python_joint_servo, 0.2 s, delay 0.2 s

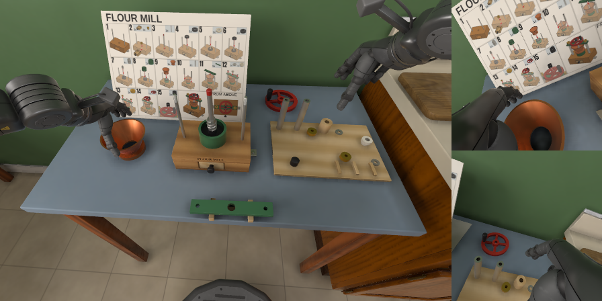R joints 120 57 -101 109 -106 68 -103, 547 -224 1003, 7 25 -97, 97 -26 0, 96, tips 15 -12 123, 23 103 125, 7 106 126, -10 40 66, -22 39 60. L joints 122 69 -124 117 -119 52 -108, 504 308 872, 2 -14 -99, -98 -17 0, 96, tips 15 26 115, 21 -119 116, 4 -120 117, -12 -120 113, -28 -117 92. Torso joints 213. Base. Head 4 45. Camera 133 6 1291, 61 4 -79, 6 -100 -1
right.servo_j([2.100, 0.987, -1.760, 1.906, -1.847, 1.192, -1.797])
right.gripper.move(0.096)
right.move_thumb(0.015, -0.012, 0.123)
right.move_index(0.023, 0.103, 0.125)
right.move_middle(0.007, 0.106, 0.126)
right.move_ring(-0.010, 0.040, 0.066)
right.move_little(-0.022, 0.039, 0.060)
left.servo_j([2.129, 1.210, -2.167, 2.038, -2.081, 0.915, -1.891])
left.gripper.move(0.096)
left.move_thumb(0.015, 0.026, 0.115)
left.move_index(0.021, -0.119, 0.116)
left.move_middle(0.004, -0.120, 0.117)
left.move_ring(-0.012, -0.120, 0.113)
left.move_little(-0.028, -0.117, 0.092)
torso.move(0.213)
base.move(0.000, 0.000, 0.000)
head.move(0.064, 0.786)

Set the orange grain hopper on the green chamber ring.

right.servo_j([2.111, 0.988, -1.754, 1.907, -1.839, 1.201, -1.801])
right.move_index(0.024, 0.106, 0.124)
right.move_middle(0.007, 0.107, 0.126)
right.move_little(-0.021, 0.039, 0.059)
left.servo_j([2.109, 1.216, -2.155, 2.042, -2.102, 0.912, -1.881])
left.move_thumb(0.015, 0.025, 0.115)
left.move_index(0.021, -0.120, 0.116)
left.move_ring(-0.012, -0.120, 0.114)
torso.move(0.209)
